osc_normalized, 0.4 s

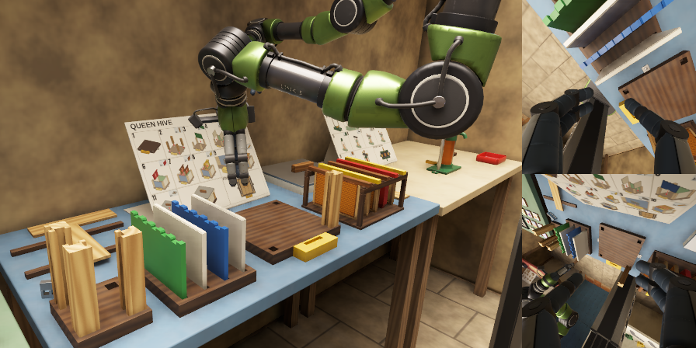R 657 -237 369, -27 50 -82, -14 -86 -48, 75, tips 0 -46 146, 12 46 147, -12 46 147. L 473 160 221, -13 1 -99, 47 -88 -7, 43, tips 0 31 145, 12 -30 147, -12 -30 147. Base. Camera 114 828 455, 40 -87 -29, -90 -43 3

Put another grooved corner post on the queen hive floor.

[0.000, 0.000, 0.000, 0.000, 0.000, 0.000, -0.19, 0.000, 0.000, 0.000, 0.000, 0.000, 0.000, 0.000, 0.000, 0.000, 0.207, 0.571, -0.011, 0.029, -0.057, 0.424, 0.32, 0.000, 0.000, 0.000, 0.000, 0.000, 0.000, 0.000, 0.000, 0.000, 0.000, 0.000, 0.000]
